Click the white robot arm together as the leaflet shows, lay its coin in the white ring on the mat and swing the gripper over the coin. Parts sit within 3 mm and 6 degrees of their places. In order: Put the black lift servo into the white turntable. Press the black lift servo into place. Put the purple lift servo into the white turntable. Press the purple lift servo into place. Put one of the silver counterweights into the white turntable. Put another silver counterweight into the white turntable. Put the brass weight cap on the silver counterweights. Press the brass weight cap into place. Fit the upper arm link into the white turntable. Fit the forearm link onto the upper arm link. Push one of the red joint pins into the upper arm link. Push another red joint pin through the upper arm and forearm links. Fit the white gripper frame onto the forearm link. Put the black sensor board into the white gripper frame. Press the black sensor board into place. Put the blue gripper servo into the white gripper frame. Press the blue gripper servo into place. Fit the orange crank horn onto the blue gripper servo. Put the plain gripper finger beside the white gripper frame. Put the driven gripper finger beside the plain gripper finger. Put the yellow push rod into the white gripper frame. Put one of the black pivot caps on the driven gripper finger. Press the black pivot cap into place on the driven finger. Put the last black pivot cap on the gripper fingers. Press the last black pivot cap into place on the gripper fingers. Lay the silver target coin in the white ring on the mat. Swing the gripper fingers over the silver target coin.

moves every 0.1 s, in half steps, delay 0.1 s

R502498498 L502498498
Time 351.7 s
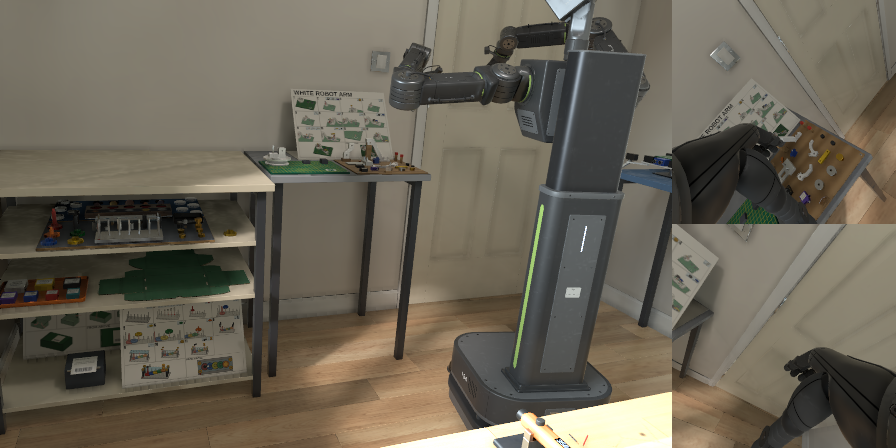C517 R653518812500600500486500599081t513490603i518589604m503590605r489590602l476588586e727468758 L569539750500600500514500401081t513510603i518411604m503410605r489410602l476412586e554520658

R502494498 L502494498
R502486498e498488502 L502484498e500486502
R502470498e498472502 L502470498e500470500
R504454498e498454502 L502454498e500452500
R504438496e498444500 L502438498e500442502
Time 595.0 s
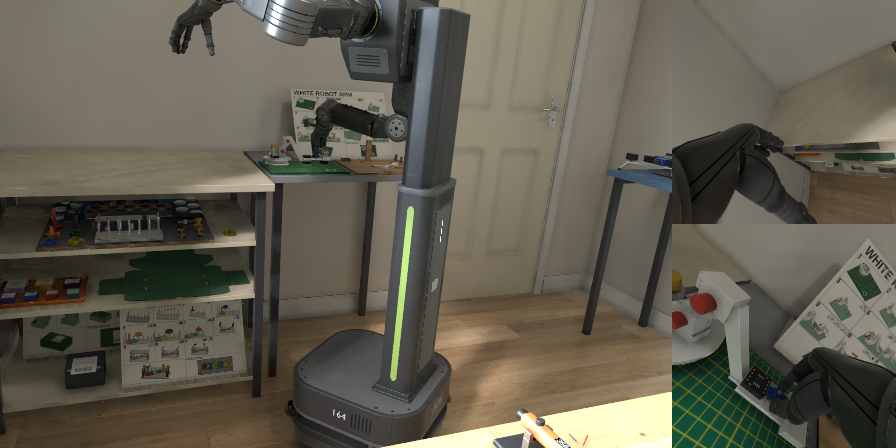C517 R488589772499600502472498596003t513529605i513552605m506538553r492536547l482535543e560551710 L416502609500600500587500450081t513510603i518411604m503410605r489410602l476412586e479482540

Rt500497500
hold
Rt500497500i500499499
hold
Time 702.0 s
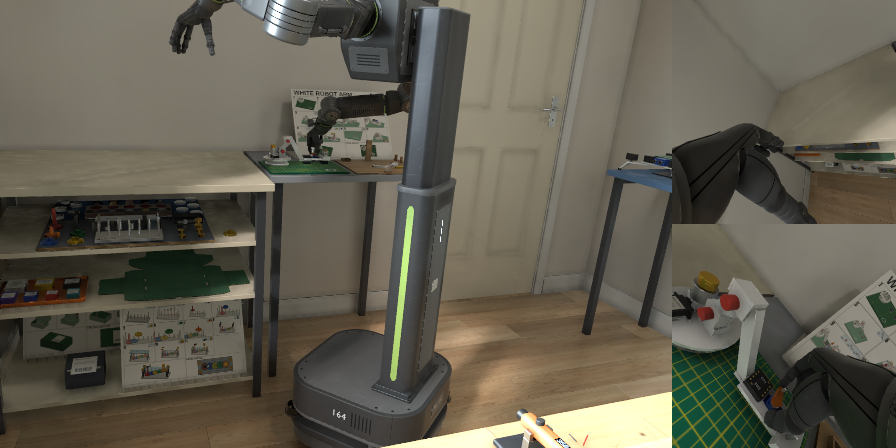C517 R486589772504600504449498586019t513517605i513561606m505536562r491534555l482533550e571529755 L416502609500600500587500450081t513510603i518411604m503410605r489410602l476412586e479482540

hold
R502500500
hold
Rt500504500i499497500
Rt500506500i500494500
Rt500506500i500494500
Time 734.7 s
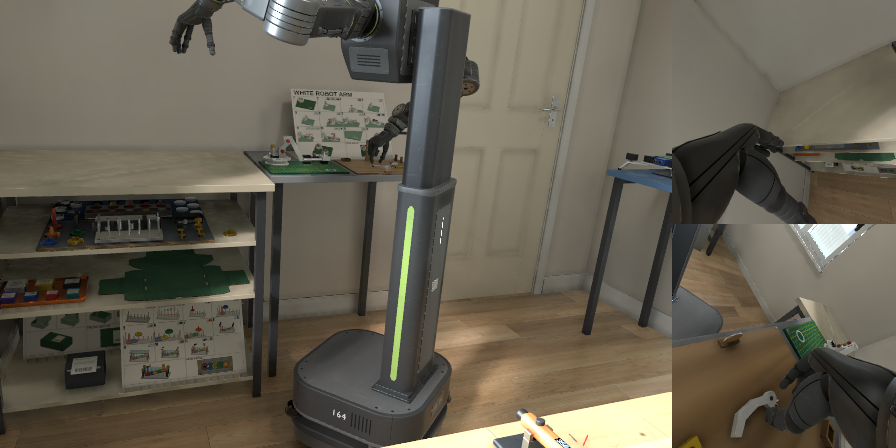C517 R546593775488598513420498440016t513519605i513559605m505536563r492534556l482533551e614511743 L416501609500600500587500450081t513510603i518411604m503410605r489410602l476412586e479482540

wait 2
R500506500
R500514498500500498500
R502518498
R502518498
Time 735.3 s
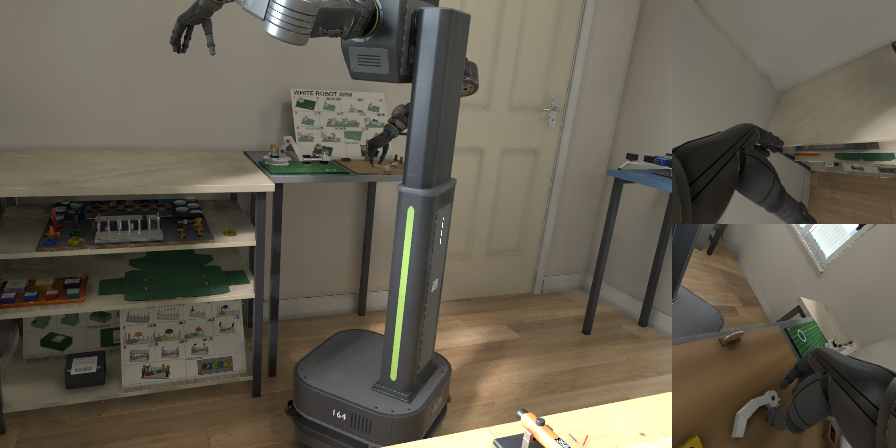C517 R546594775488598513420498440016t513519605i513559605m505536563r492534556l482533551e613511743 L416501609500600500587500450081t513510603i518411604m503410605r489410602l476412586e479482540

hold
hold
R500502500
hold
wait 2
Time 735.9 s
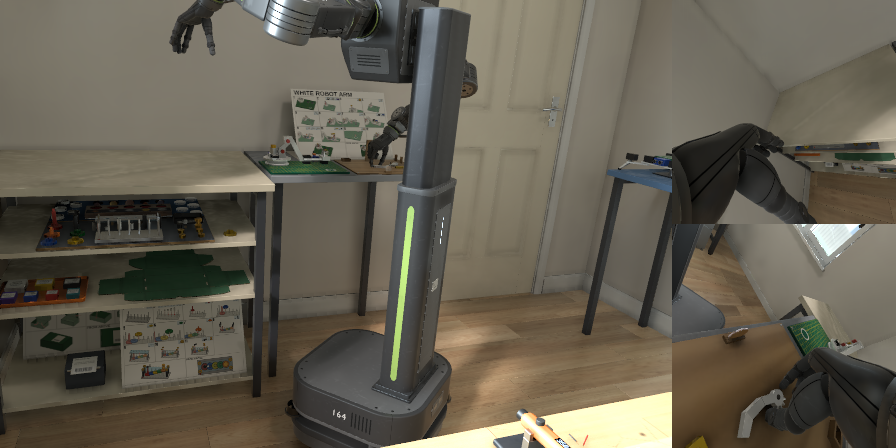C517 R546596775489598513420499440016t513519605i513559605m505536563r492534556l482533551e613512743 L416501609500600500587500450081t513510603i518411604m503410605r489410602l476412586e479482540

hold
Rt500504500i500498500
Rt500506500i500496500
Ri500496500
Rt500506500i500495500
Rt500506500i500495500
Rt500506500i500495500
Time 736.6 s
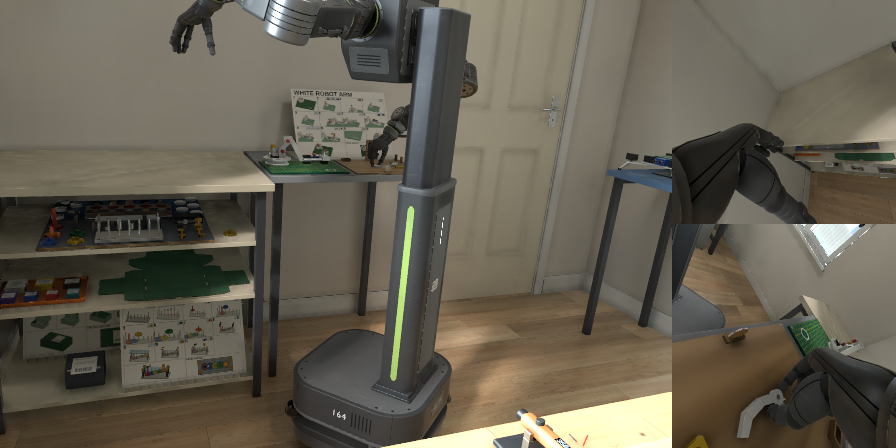C517 R546596775489598513420499440009t512524605i513555605m505536563r492534556l482533551e613512743 L416501609500600500587500450081t513510603i518411604m503410605r489410602l476412586e479482540

Rt500503499i500499500
Rt501507498i501495499m500500499r500500499l501500499
Rt502511496i502490496m500500497r500500497l501500498
Rt502512496i502489496
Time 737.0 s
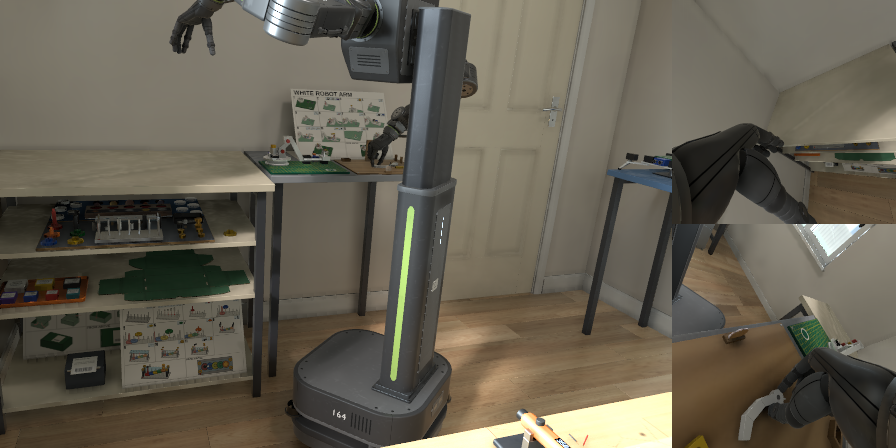C517 R546596775489598513420499440007t512526605i513553606m505537562r492534555l482533550e613512743 L416501609500600500587500450081t513510603i518411604m503410605r489410602l476412586e479482540

Rt502512497i502488497m500500497l501500498
Ri501490497m500500497r500500498l501500498
Rr500500498
Rm500500497r500500498l500500498
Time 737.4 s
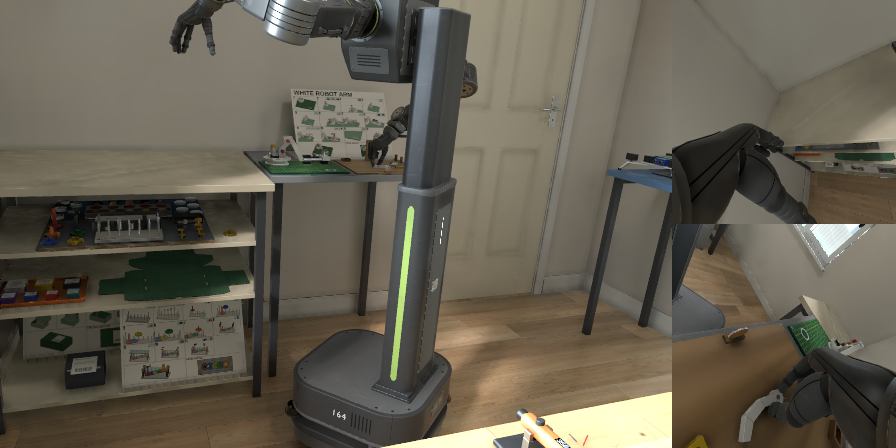C517 R546596775489598513420499440006t512526605i513552605m506537558r492534552l483533547e613512743 L416501609500600500587500450081t513510603i518411604m503410605r489410602l476412586e479482540

hold
Ri502489497m500500497r500500498l500500498
hold
hold
R502488500m500501498r500501498l500501498
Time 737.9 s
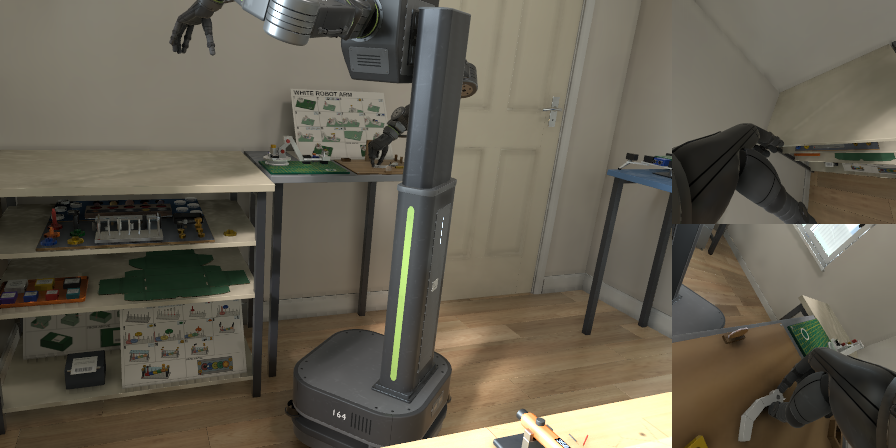C517 R546596775489598513420499440006t512526605i513553606m506537555r492533550l482533545e613512743 L416501609500600500587500450081t513510603i518411604m503410605r489410602l476412586e479482540

R500474502
R492450501e513466511
R476434500e512456517
R446424495500502500500r500501499l500501499e501456532
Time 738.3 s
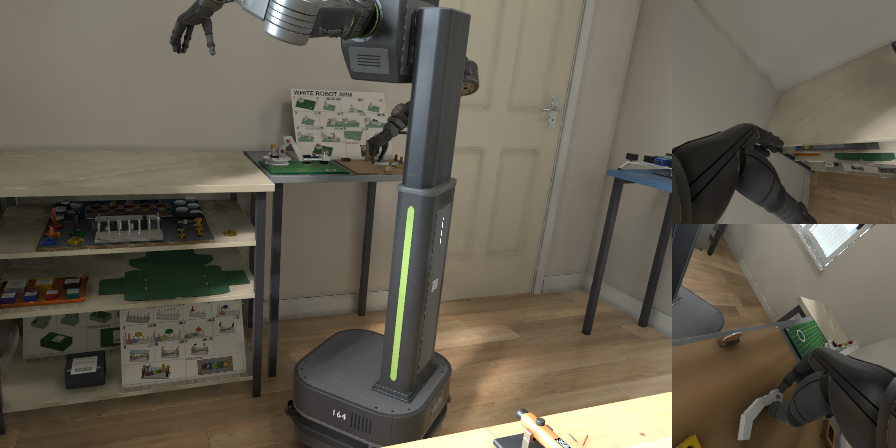C517 R546591775489598513420499440006t513527605i513553606m506538553r492534548l482534543e614510744 L416501609500600500587500450081t513510603i518411604m503410605r489410602l476412586e479482540

R412426492e481464546
R377442488e454478566
R353460486500502502500
R347478487500502502500r499501499
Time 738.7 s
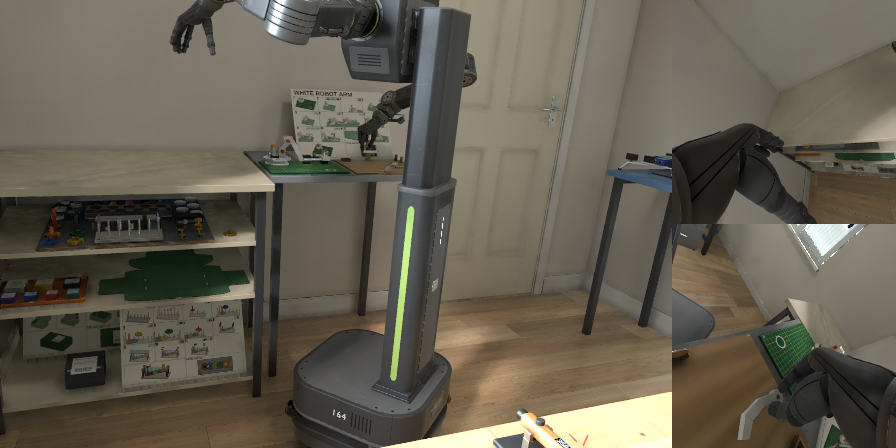C517 R532581774489599513419499441006t513527605i513553606m506538553r492535547l482535543e612504750 L416501609500600500587500450081t513510603i518411604m503410605r489410602l476412586e479482540

R352490488
R368496489500502502500
R383502489
R402506491500502502500
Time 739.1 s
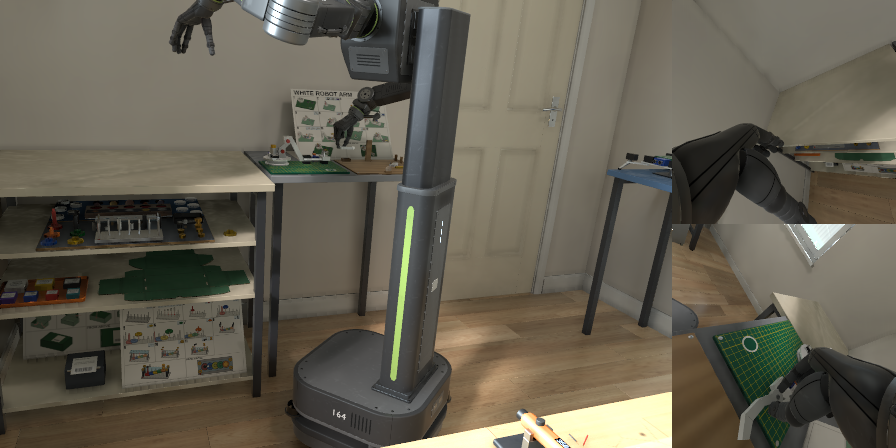C517 R510580772489599513419499442006t513527605i513553606m506538553r491536547l482535542e598509760 L416501609500600500587500450081t513510603i518411604m503410605r489410602l476412586e479482540

R420510492
R446514493
R470518495
hold
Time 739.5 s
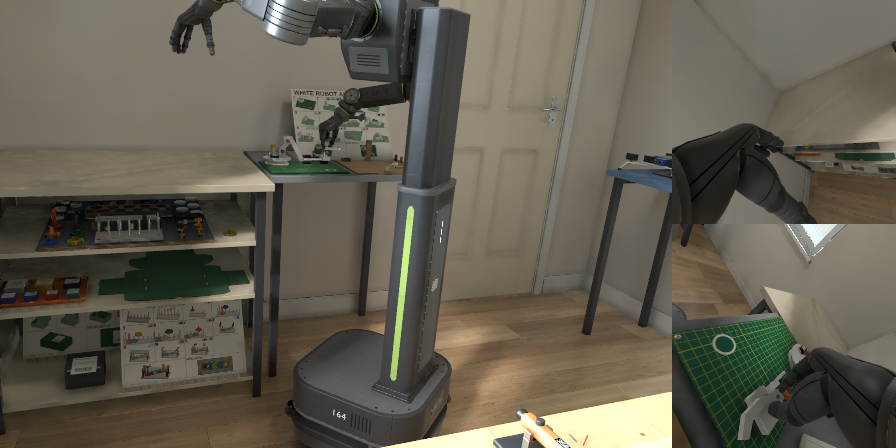C517 R497581771489599513418499442006t513527605i513553606m506538553r491536547l482535542e588517760 L416502609500600500587500450081t513510603i518411604m503410605r489410602l476412586e479482540

R496508498
hold
R500500500
hold
hold
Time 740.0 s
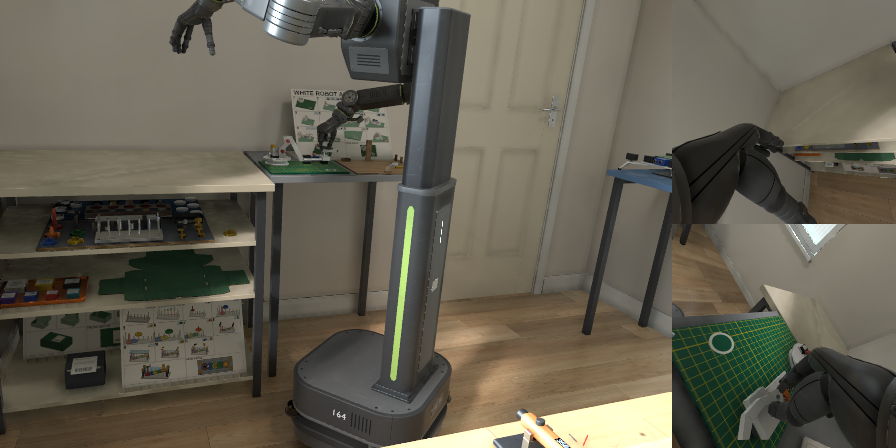C517 R496583771489599513418498442006t513527605i513553606m506538553r491536547l482535542e586519759 L416501609500600500587500450081t513510603i518411604m503410605r489410602l476412586e479482540

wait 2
R502500498502504500500
R500500496502506500500
R500502496502506500500
R500504496
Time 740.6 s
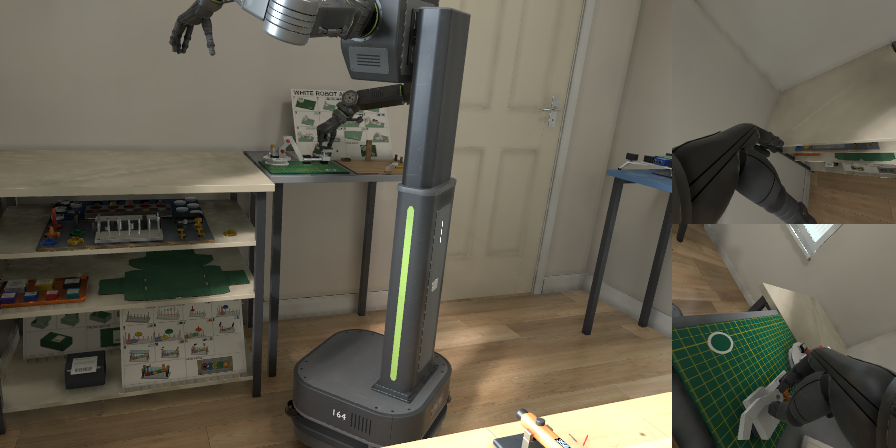C517 R496583771489598514417499444006t513527605i513553606m506538553r491536547l482535542e586519759 L416501609500600500587500450081t513510603i518411604m503410605r489410602l476412586e479482540

hold
R502504498
R502504500
R502504500
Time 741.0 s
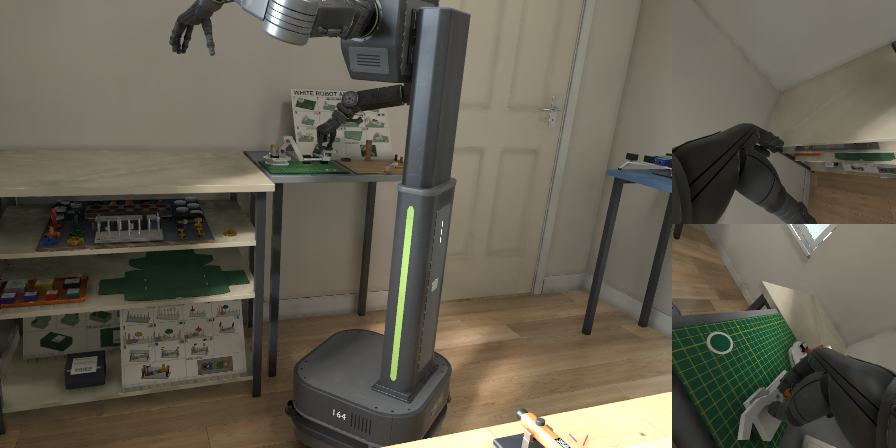C517 R496584771489598514417499445006t513527605i513553606m506538553r491536547l482535542e586519759 L416502609500600500587500450081t513510603i518411604m503410605r489410602l476412586e479482540

R502508500
R502510500
R502512500
R502512500
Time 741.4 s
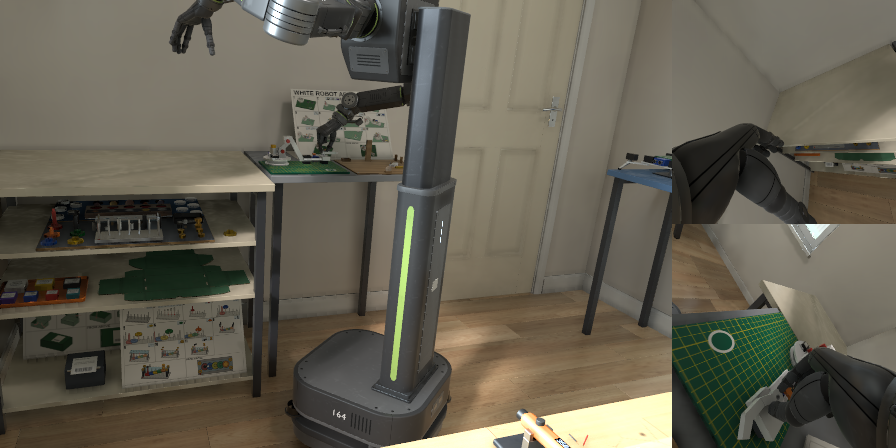C517 R496585771489598514417499445006t513527605i513553606m506538553r491536547l482535542e586520758 L416502609500600500587500450081t513510603i518411604m503410605r489410602l476412586e479482540

R502512500
R502512498
hold
hold
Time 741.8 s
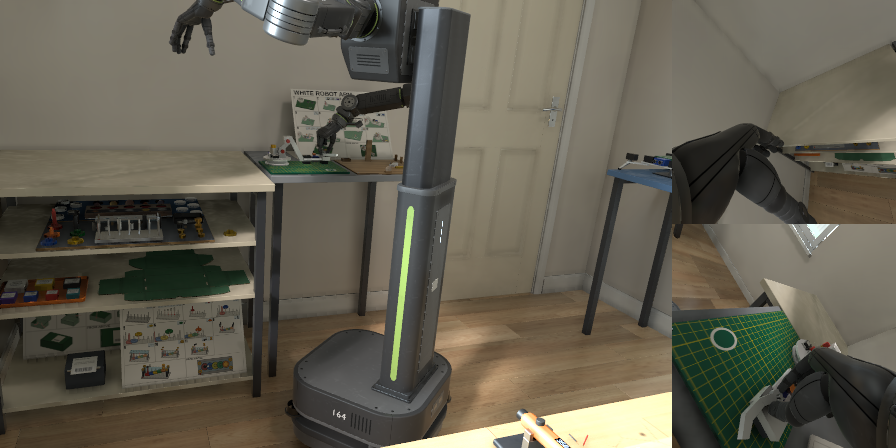C517 R496587771489598514417499445006t513527605i513553606m506538553r491536547l482535542e586521758 L416502609500600500587500450081t513510603i518411604m503410605r489410602l476412586e479482540

hold
R502500500
hold
hold
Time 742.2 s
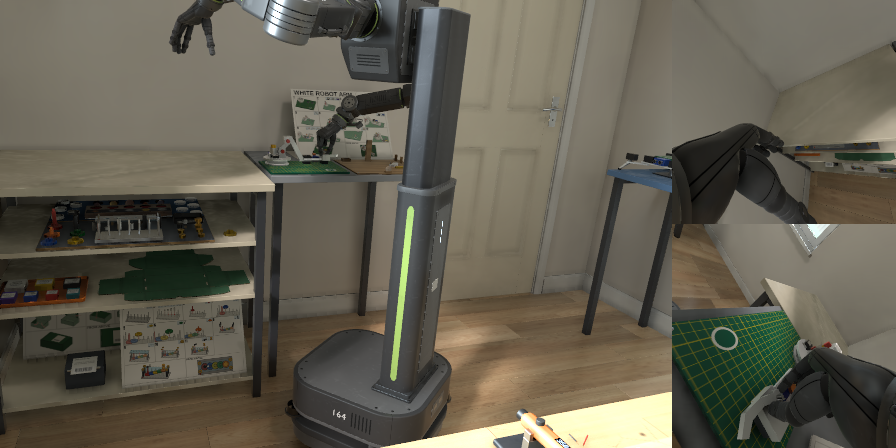C517 R496587771489598514417499445006t513527605i513553606m506538553r491536547l482535542e586521758 L416502609500600500587500450081t513510603i518411604m503410605r489410602l476412586e479482540

Rt501508498i501491498
Rt500503499i500497499
Rt500499500i500501500
Rt500499500i500501500
Rt500498500i500502500
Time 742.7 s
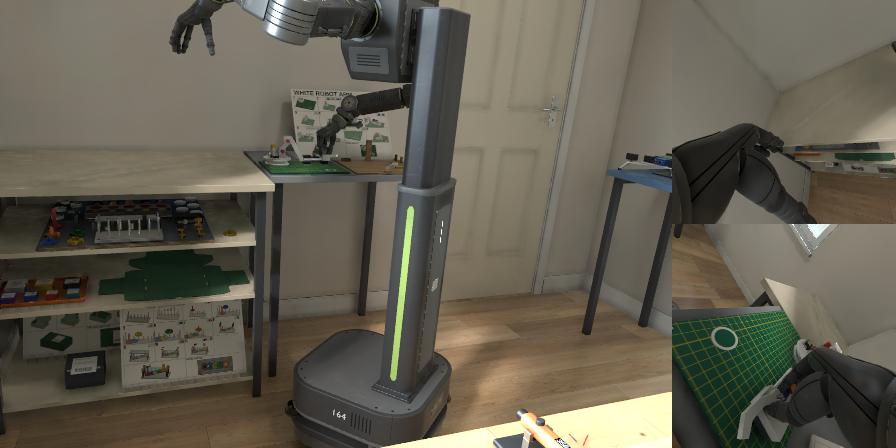C517 R496587771489598514417499445008t513526605i513554606m506538553r491536547l482535542e585521758 L416502609500600500587500450081t513510603i518411604m503410605r489410602l476412586e479482540

Rt500497500i500502500
Rt500495500i500504500
Ri500503500
Rt500496500
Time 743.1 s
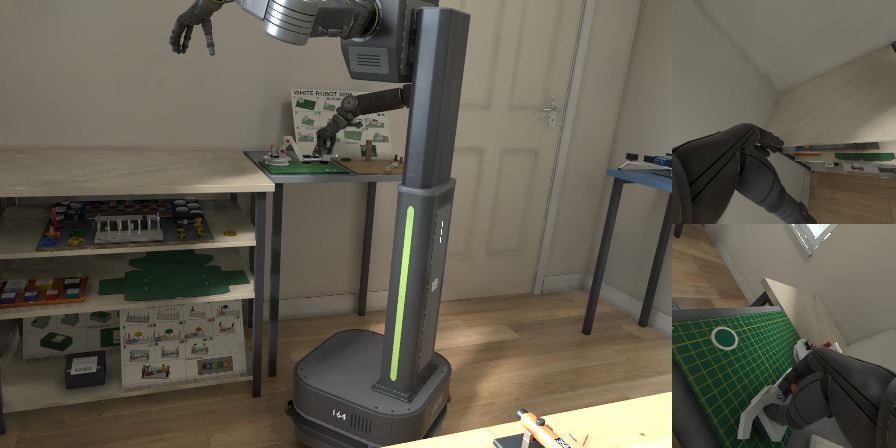C517 R496587771489598514417499445012t513522605i513557606m506538553r491536547l482535542e585521758 L416502609500600500587500450081t513510603i518411604m503410605r489410602l476412586e479482540

Rt501497500
Rt500499500i500499500m500499503r500499503l500500501
R502490498t500501500m500499506l500499504
R502482498m500498506r500498506
R502482498t500502500m500500505r500500504l501499505
